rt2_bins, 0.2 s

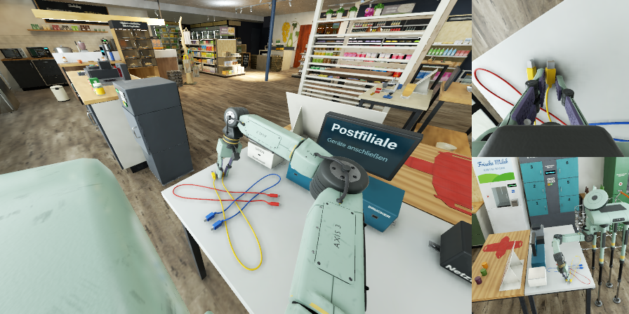R 542 480 22, -23 10 -97, 88 -40 -26, 18. Base. Camera 217 63 476, 57 59 -58, 72 -69 0

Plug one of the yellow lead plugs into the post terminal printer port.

0 128 128 128 128 128 128 229 128 128 128
